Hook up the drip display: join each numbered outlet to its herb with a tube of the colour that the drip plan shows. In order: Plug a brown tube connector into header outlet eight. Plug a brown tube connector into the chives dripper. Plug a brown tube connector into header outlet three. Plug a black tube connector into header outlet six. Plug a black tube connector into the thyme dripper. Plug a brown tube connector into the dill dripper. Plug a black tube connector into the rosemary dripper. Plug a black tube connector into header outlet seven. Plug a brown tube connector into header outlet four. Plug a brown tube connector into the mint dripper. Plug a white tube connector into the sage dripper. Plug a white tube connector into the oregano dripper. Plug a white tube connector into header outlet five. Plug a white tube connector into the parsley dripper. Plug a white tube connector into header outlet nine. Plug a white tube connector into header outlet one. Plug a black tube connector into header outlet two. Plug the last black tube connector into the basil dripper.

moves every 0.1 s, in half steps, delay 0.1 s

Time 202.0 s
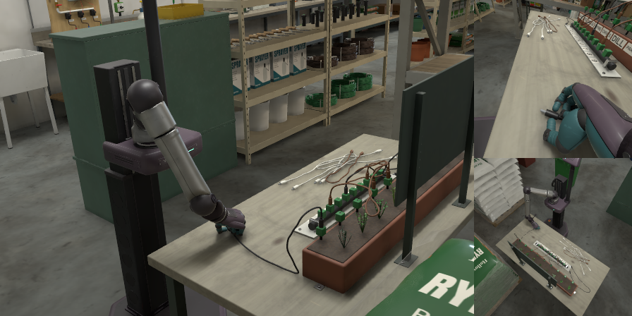C522 R486714611483591539592500540006t518532606i518562608m506543574r490540566l479539560e435589587

hold
hold
hold
Rt500505500i500495500
hold
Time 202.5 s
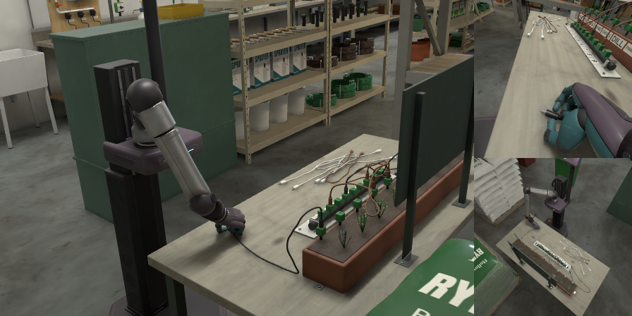C522 R486713611483591539592500540005t517532606i518562608m507543574r490540566l479539560e435588587

Ri500495500
Rt501500498i501497498
Rt501507495i502491494m500500498r500500498l500500498
Rt502514491i503485490m500500497r500500497
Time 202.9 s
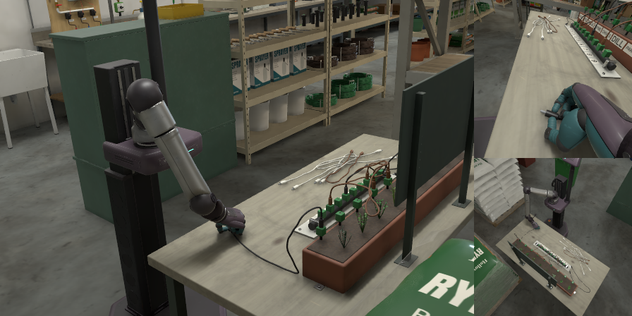C522 R486713611483591539592500540001t518535606i519558607m507543574r490540566l479539559e435588587

Rt502517491i503485491m500500497l501500497
Rt502517491i503484491m500500497r500500497
Rm500500497r500500497l501501498
Ri503484490m500500497r500500497l500500498
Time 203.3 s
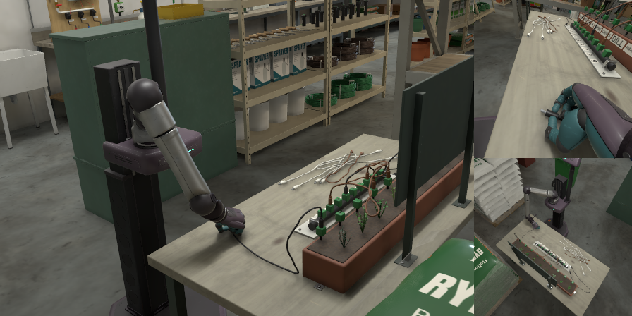C522 R486713611483591539592500540000t518536606i518557608m507544570r490540562l479539556e435588587

Rt502517490m500500497r500500497l500500498
hold
R500496502m500500497r500501497l500501498
R500482502
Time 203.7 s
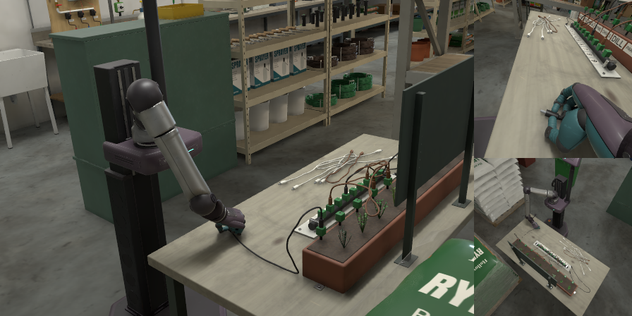C522 R486713611483591539592500540000t518536606i519557608m507544567r490540559l479540554e435588587

R500464502
R504440502m500501498r499501498l500501498
R511420507496498498500
R529400514488496495500
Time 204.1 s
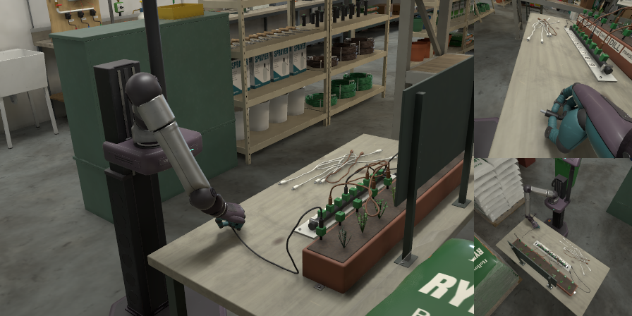C522 R486707611483591539592500540000t518536606i519557608m507544564r490541557l478541552e434584589

R546386524479494490500m500501499r500502499
R560384531469492485500e499392586
R565392534461490481500e497400590
R573406538458488476500
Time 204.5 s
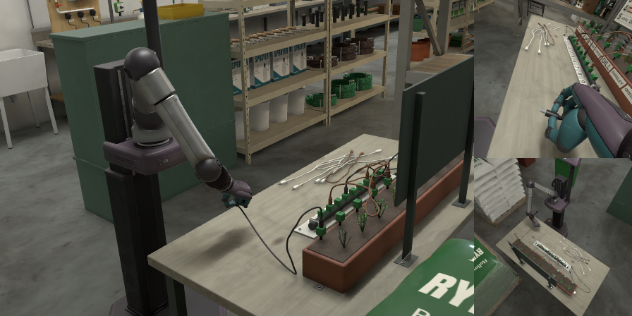C522 R494690614487596526590500543001t518536606i519557608m507545563r490543556l478541551e433569599

R581420541458488476500
R589436543458488474500
R597450546458488474500
R600464548458488472500
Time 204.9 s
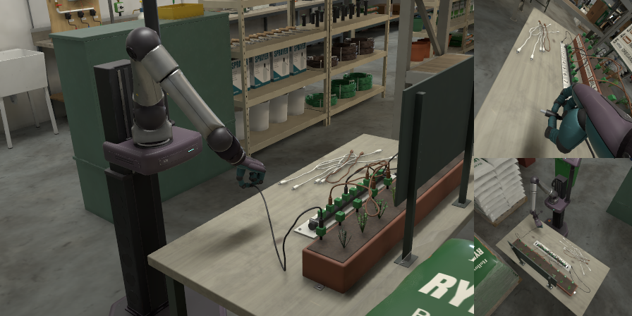C522 R508677619499600502587500549001t518536606i519557608m507545563r490543556l478541551e433557612

R604474551458488472500
R606482551458488470500
R606484551458488470500
R606486553458488468500
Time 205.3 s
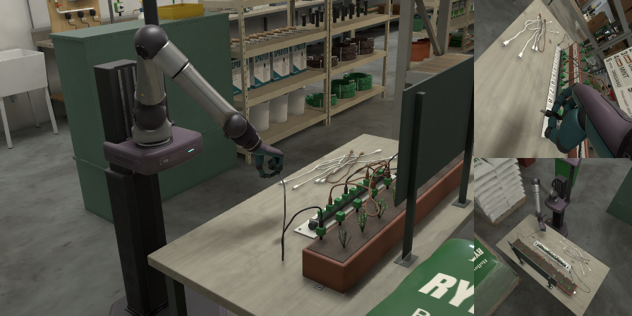C522 R526673626514597479584500555001t518536606i519557608m507545563r490543556l478541551e438556614

R606486551459488466500e564542477
R606486551461488467500e572548478
R606486551461488467500e580554483
R606488549461488467500
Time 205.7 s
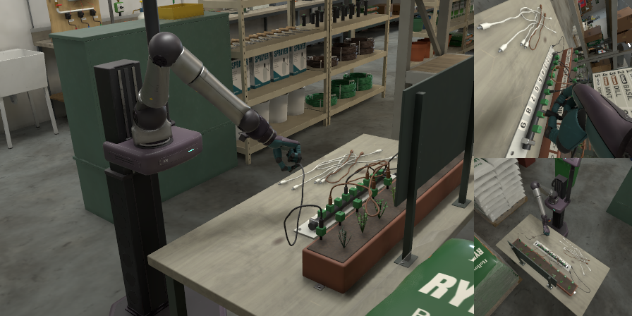C522 R547670634534584458579499561001t518536606i519557608m507545563r490543556l478541551e452563611

R607488545461488465500
R608492527463488465500
R608496503463488463500
R605508471465488463500e561594469
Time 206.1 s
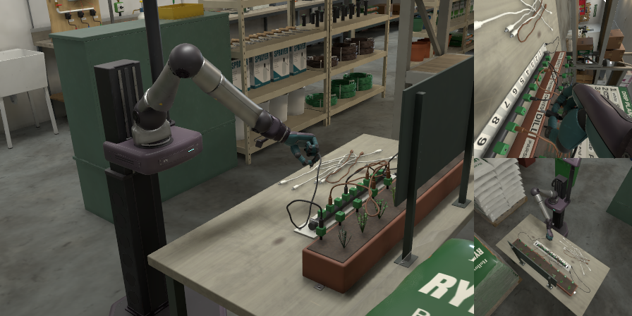C522 R563669639550568446575498566001t518536606i519557608m507545563r490543556l478541551e463570611

R595524448467490465500e546610454
R571550444472492470500
R548570452480494478500
R525580470487494485500
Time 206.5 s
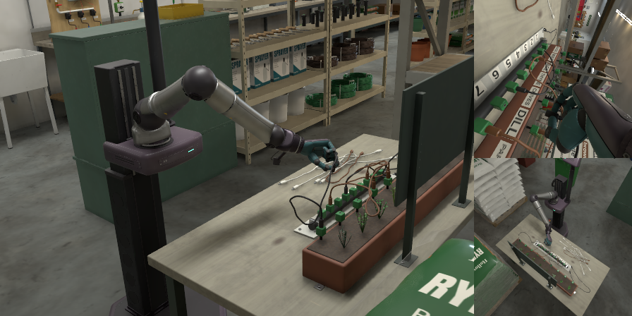C522 R579672631563547438571497570001t518536606i519557608m507545563r490543556l478541551e471585606

R511576485493496491500
R502564494e515570483
R498552498e511554489
R496542498e509542493
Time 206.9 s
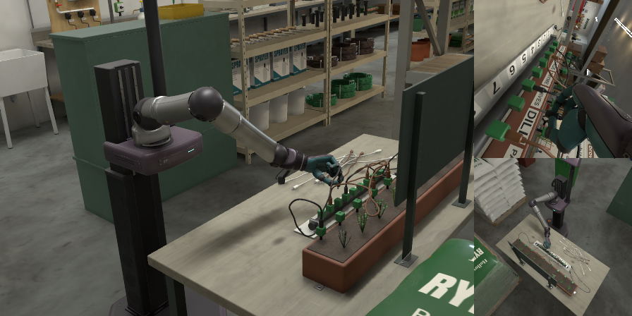C522 R582684629566541438569497572001t518536606i519557608m507545563r490543556l478541551e475600602

R496532498e506530497
R498520500e504518498
Re502512498
hold
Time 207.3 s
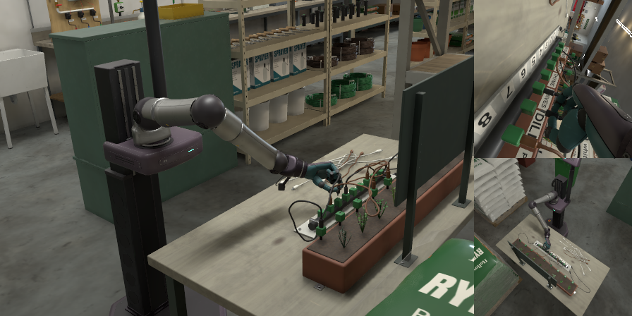C522 R581690629567541438569497572001t518536606i519557608m507545563r490543556l478541551e477606601

hold
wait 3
R496498498
hold
hold
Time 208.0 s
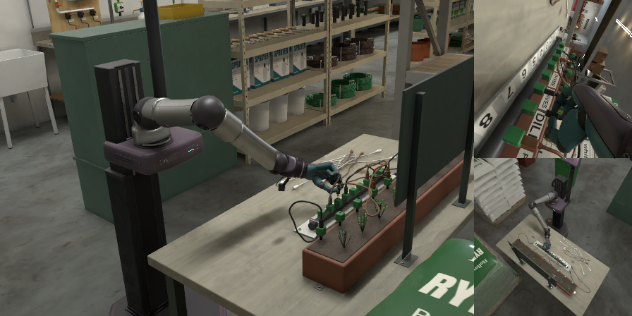C522 R581690629567541438569497572001t518536606i519557608m507545563r490543556l478541551e477606600

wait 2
R498502498494500498500
R498508498491502493500
R498510498
R498510500
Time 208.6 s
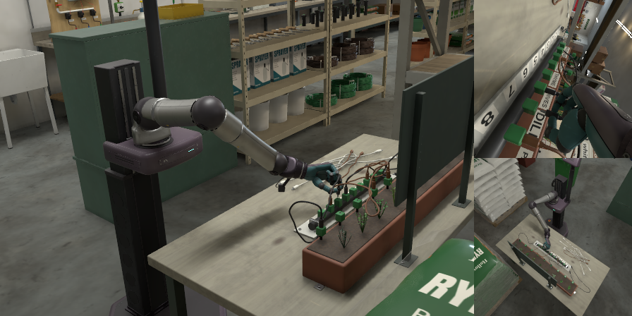C522 R581690628567539437569498572001t518536606i519557608m507545563r490543556l478541551e477607600

R498508500t503517491i503483489
R498510500
R498510500
R498510500
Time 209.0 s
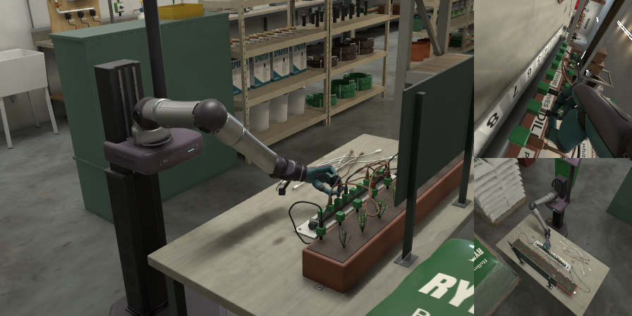C522 R581692628567537436570498572000t518536606i519557608m507545563r490543556l478541551e478609601

hold
hold
hold
R496510500
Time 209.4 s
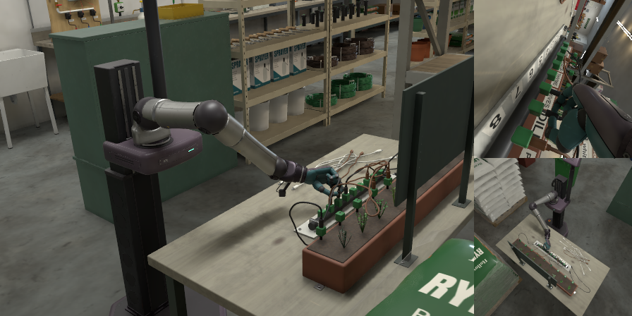C522 R582693628567536435570498572000t518536606i519557608m507545563r490543556l478541551e478610601

R496514500
R494518500
R494520501
R494520501500500500500
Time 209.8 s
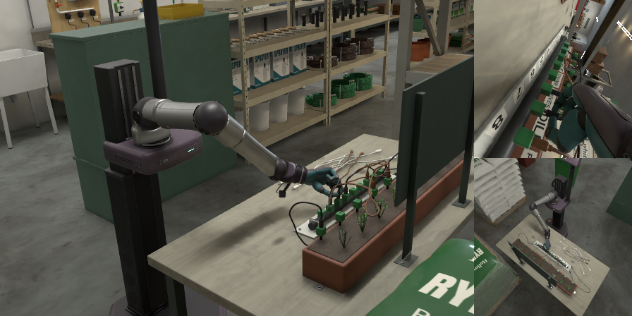C522 R582694628567536435570498572000t517536606i519557608m507545563r490543556l478541551e478611601

Re495524492
R494516501502500498500
hold
R492512501
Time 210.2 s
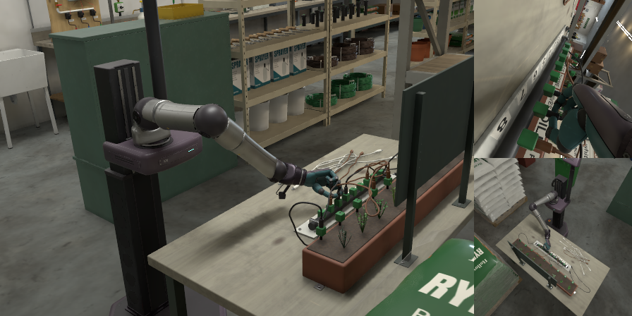C522 R581695628567536435570497571000t516536606i519557608m507545563r490543556l478541551e478613600

hold
hold
hold
R492506501
R492500501t504512493i503487491
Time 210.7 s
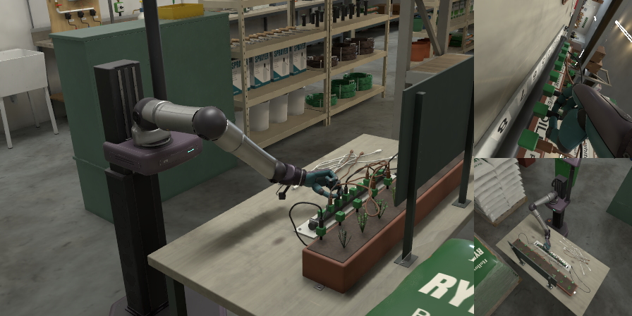C522 R581695628568536436570496571000t516536606i518558608m507545563r490543556l478541551e477614600

R492498501t501504498i501495498
Rt500499500i500501500
Rt499496501i500503500
Rt500494501i500504499
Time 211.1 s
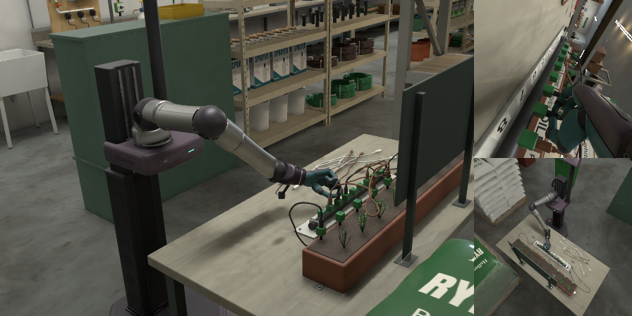C522 R581695628568536436570496571002t517535606i518559609m507545563r490543556l478541551e477614600

Rt500494500i499505499m500499505r500498504l500500503
R498498500t501497499m500498507l500499503
Rt501499500m500498507r500498507l501498506
R498498500m500500506l500499503
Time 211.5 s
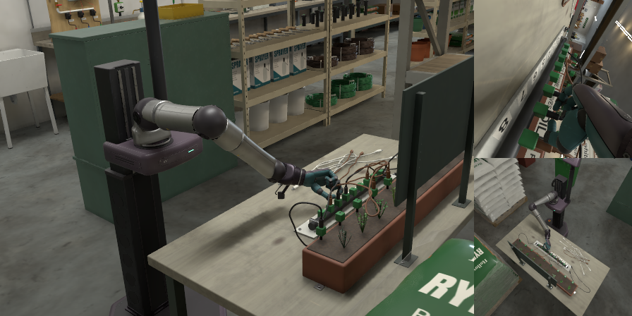C522 R581695628567536436570496571009t517530606i518564608m507544568r490541559l478541554e477614599

R489496507i500499500m500500505r500500504l500500503
R481494514r500500502l500500502
R470492528r500500502
R461486535r500500502
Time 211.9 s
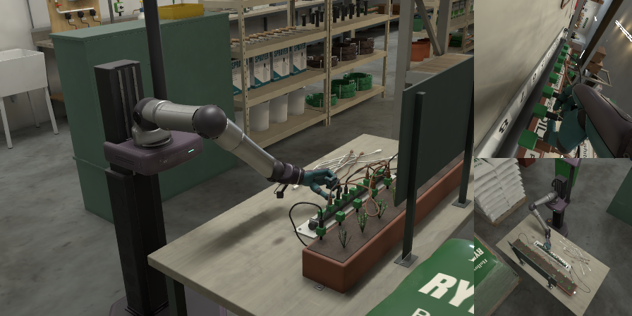C522 R579695630567536436570496571009t517530607i518564608m507543574r490541564l478540558e477613600

R457466541l501500501
R457442539
R463424533e486436505
R470422528l500499501e482438502
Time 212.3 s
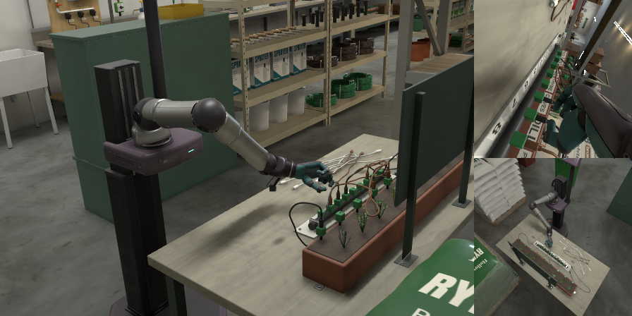C522 R573689636568536436570496572009t517530607i518564608m507543574r490541566l479540559e477608600

R481440516e486454503
hold
R494486503
R496496502
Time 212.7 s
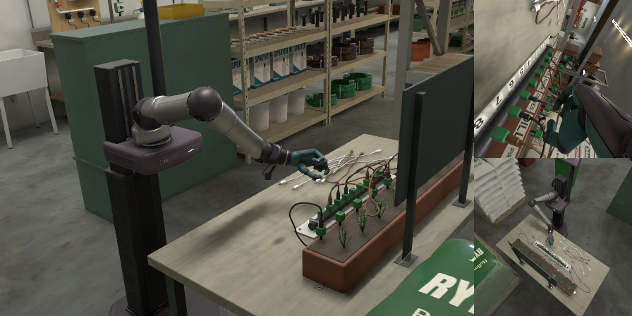C522 R570680639567536436570496571009t517530607i518564608m507543574r490541566l479539560e475599601

hold
hold
B500503500
B500512500
B500524500
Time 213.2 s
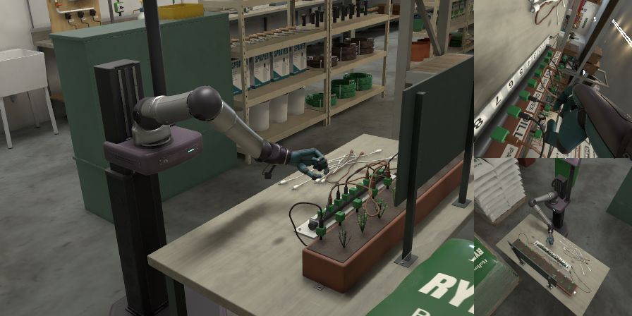C522 R570680639568536436570496571009t517530607i518564608m507543574r490541566l479539560e475599601

B500537500
B500548500
B500556500
B500561500
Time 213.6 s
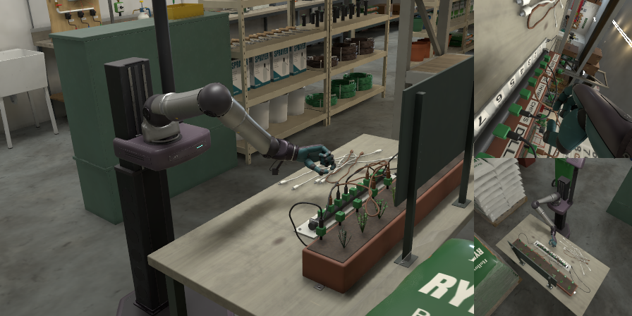C522 R579680649568536436570496571009t517530607i518564608m507543574r490541566l479539560e484599612

B500564500
B500564500
B500561500
B500555500
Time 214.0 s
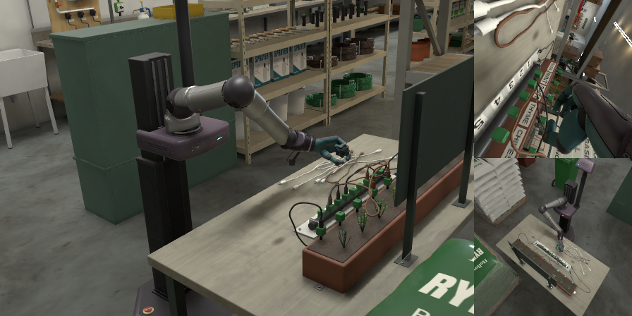C522 R597680670567536436570496571009t517530607i518564608m507543574r490541566l479539560e501599632

B500547500
B500537500
B500526500
B500513500
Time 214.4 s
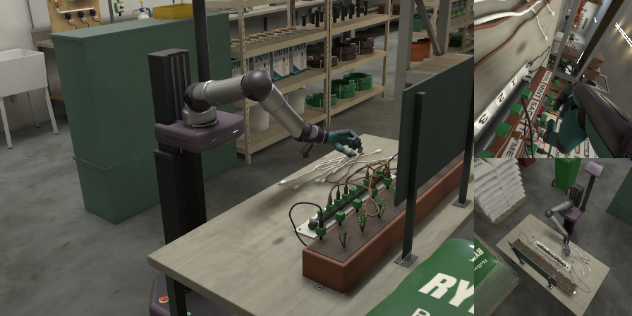C522 R610680686567536436570497571009t517530607i518564608m507543574r490541566l479539560e515599647

hold
hold
hold
hold
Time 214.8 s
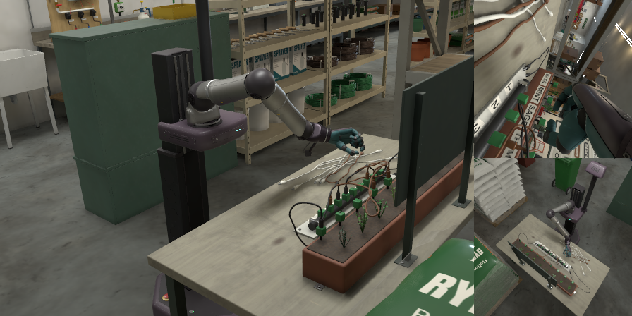C522 R612680687567536436570496571009t517530607i518564608m507543574r490541566l479539560e517599650

hold
hold
hold
R498498522507504507500t500501500i500499500
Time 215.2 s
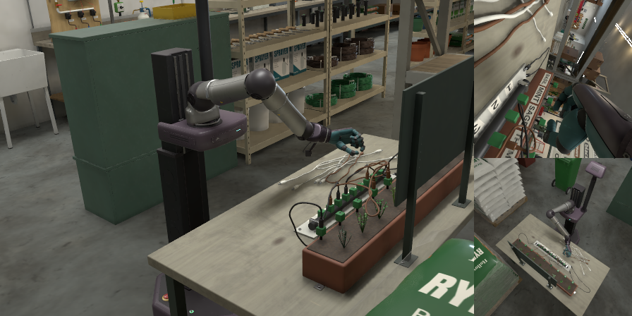C522 R612680688567536436570496571009t517530607i518564608m507543574r490541566l479539560e517599650

R500498544515506515500t501504499i501497499m500500499r500500499l500501499
R502496554524510526500t500502499i500499499m499500500r500499500
R502496550527512532500t500503499i500497499m500500499r500500499l500500498e517458538
R501496540531514537500t500499500i500500501m500500501r500500501l500500501e511452537
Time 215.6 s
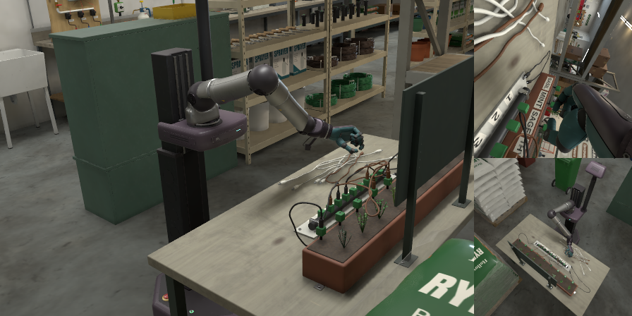C522 R613681695559550437574497568005t518533606i518562607m506543573r490540565l478539559e520595655

R499498536533514537500e507452535
R499496532533516537500e507448539
R500496530533516537500e506448543
R500496530533516537500e508450547
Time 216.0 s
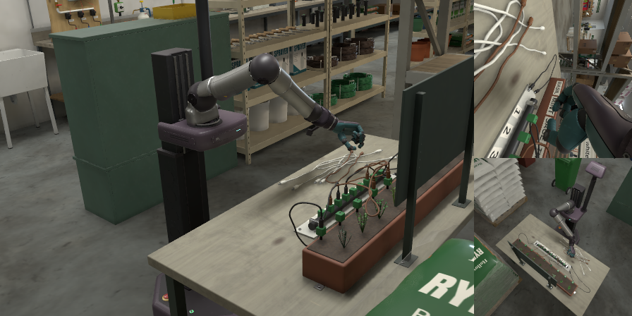C522 R613682700544569443579501562006t518532606i518562608m506543574r490540566l478539560e521589659

R500496530533516537500e508452549
R500496530533516537500e510460547
R502496530533518537500e511476537
R502496530533518537500e512498519
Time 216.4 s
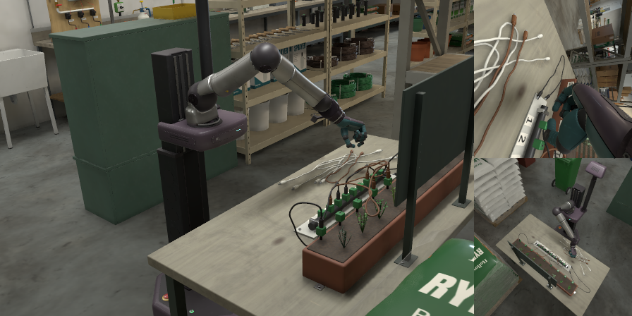C522 R612682705523586454583507555006t518531606i518562608m506543574r490540566l478539560e523581667

R501496532533518537500e516524499
R499496534533520537500
R499498536533520537500
R499500538533520537500
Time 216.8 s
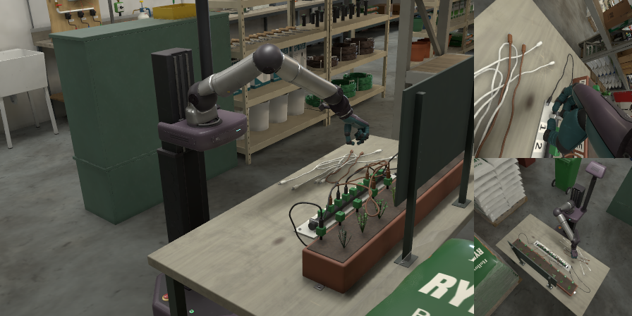C522 R612682711501595469586515548006t518531606i518562608m506543574r490540566l478539560e525583668

R499500538531522537500
R499500538531524537500
R499500540529526535500
R498500544527526534500
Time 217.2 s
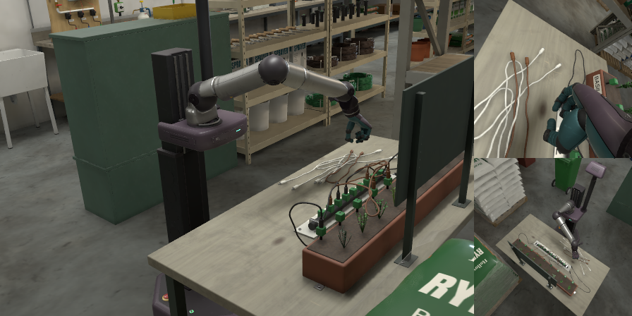C522 R612683718475596490588526539006t518531606i518562608m506543574r490540566l478539560e530594666

R498500546527530532500
R498500550526532530500
R500498554524536526500
R499498558520540520500
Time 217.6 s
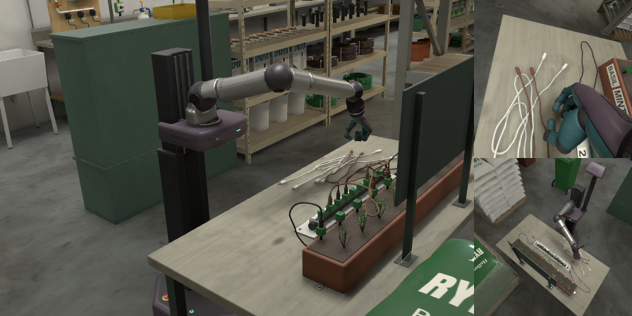C522 R611683727459591510588537529006t518531606i518562608m506543574r490540566l478539560e534600669

R499498562519546514500
R497500564516548505500e506478525
R497500566510548497500e502462528
R497500566507548487500e499446536
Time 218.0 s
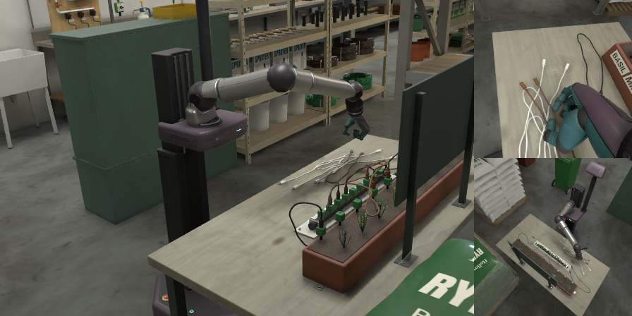C522 R611683737458587527591540512006t518531606i518562608m506543574r490540566l478539560e536600672

R497502564506546478500e496434546
R497508556502544472500
R498514552503538468500
R497518542502532470500
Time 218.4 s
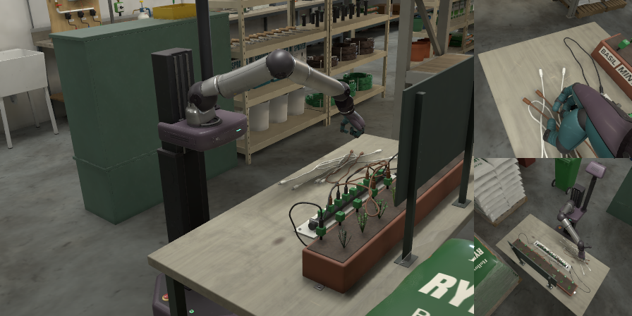C522 R612684747477590537595529488006t518531606i518562608m506543574r490540566l478539560e535590679

R496518530502524474500
R496516520502520476500
R497516518502516478500e494454616
R495520518501514482500
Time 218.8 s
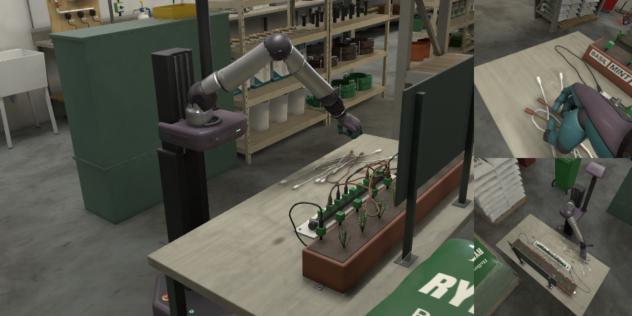C522 R613688752498592540596513474006t518531606i518562608m506543574r490540566l478539560e535576701

R493528517501512484500
R495532516501510484500
R499534518501510482500
R500540520501508484500
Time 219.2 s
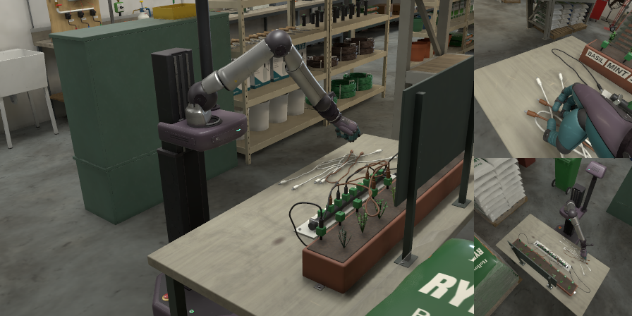C522 R613692755507591540595506469006t518531606i518562608m506543574r490540566l478539560e536577705

R500550526501506488500
R498546522
R499530514
hold
